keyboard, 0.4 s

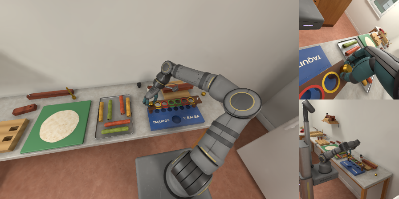R 8 520 406, 1 100 0, -88 1 -48, 20, tips 12 22 104, 18 54 105, 3 55 105. Base. Head -10 50. Camera 629, 0 77 64, 100 0 0

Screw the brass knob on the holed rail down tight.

> a1 r1 e46 x14
